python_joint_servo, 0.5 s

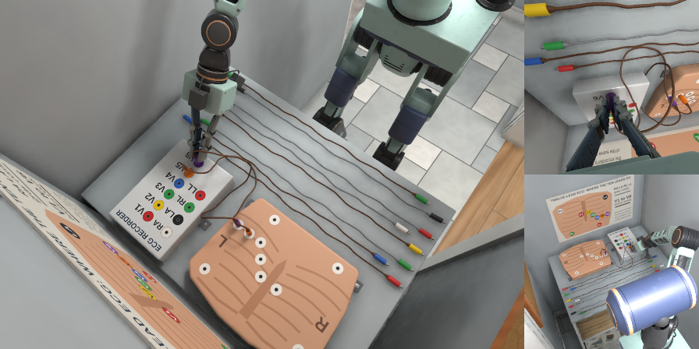R joints 51 44 30 105 23 8 -64, 618 -209 82, 58 8 -81, -15 99 0, 11. Torso joints 395. Base. Camera 800 171 828, -28 -28 -92, -61 79 -5
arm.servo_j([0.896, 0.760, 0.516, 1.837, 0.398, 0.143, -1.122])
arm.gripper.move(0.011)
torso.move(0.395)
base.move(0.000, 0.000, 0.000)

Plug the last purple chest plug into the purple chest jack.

arm.servo_j([0.903, 0.794, 0.520, 1.838, 0.389, 0.118, -1.133])
arm.gripper.move(0.000)
